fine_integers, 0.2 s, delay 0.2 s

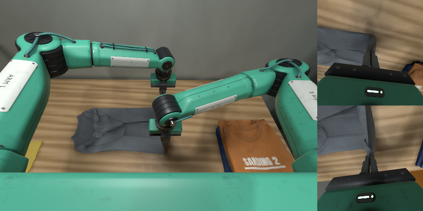R 351 -28 969, 1 0 -100, 0 -100 0, 4. L 586 -24 966, 0 1 -100, 0 -100 -1, 4. Base. Head 0 54. Camera 129 -7 1509, 58 0 -82, 0 -100 0
35084,-2811,96854,-31396,70,-117,371,58638,-2444,96606,-31326,66,21,360,0,0,0,-3,9490

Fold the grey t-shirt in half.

35078,-2384,96869,-31460,64,-117,0,58684,-2002,96617,-31418,53,36,0,-19,8422,23,8,9490
